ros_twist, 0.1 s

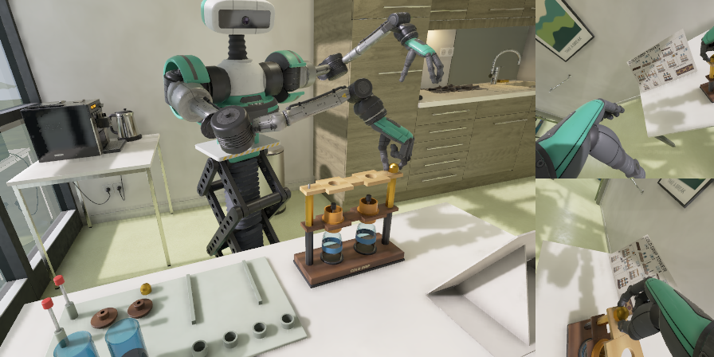R 557 124 1019, -1 -1 -100, 87 50 -1, 9, tips 8 30 125, 24 62 125, 7 45 69, -10 41 62, -22 41 56. L 411 490 1205, -1 0 -100, -100 1 1, 96, tips 15 12 123, 21 -106 124, 4 -106 125, -13 -107 122, -28 -104 102. Base. Camera 952 -597 1309, -74 55 -38, 62 79 -5

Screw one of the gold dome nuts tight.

right_twist: {linear: {x: 0.000, y: 0.000, z: 0.000}, angular: {x: 0.00, y: 0.00, z: 0.00}}
right_gripper: {position: 0.000}
right_thumb: {thumb_x: 0.014, thumb_y: 0.008, thumb_z: -0.010}
right_index: {index_x: 0.000, index_y: 0.000, index_z: 0.000}
right_middle: {middle_x: 0.000, middle_y: 0.000, middle_z: 0.000}
right_ring: {ring_x: 0.000, ring_y: 0.000, ring_z: 0.000}
right_little: {little_x: 0.000, little_y: 0.000, little_z: 0.000}
left_twist: {linear: {x: 0.000, y: 0.000, z: 0.000}, angular: {x: 0.00, y: 0.00, z: 0.00}}
left_gripper: {position: 0.096}
left_thumb: {thumb_x: 0.000, thumb_y: 0.000, thumb_z: 0.000}
left_index: {index_x: 0.000, index_y: 0.000, index_z: 0.000}
left_middle: {middle_x: 0.000, middle_y: 0.000, middle_z: 0.000}
left_ring: {ring_x: 0.000, ring_y: 0.000, ring_z: 0.000}
left_little: {little_x: 0.000, little_y: 0.000, little_z: 0.000}
cmd_vel: {linear: {x: 0.000, y: 0.000}, angular: {z: 0.00}}
